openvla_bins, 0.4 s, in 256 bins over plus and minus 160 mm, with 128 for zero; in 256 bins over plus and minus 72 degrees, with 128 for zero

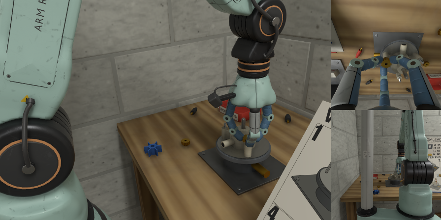R 185 61 568, 9 89 44, 10 -45 89, 19, tips 0 -16 145, 15 10 146, -18 4 146. Base. Camera 421, -9 -90 -42

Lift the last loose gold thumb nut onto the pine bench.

128 125 126 121 82 106 7 128 128 128 128 127 128 128 128 128 128 128 128
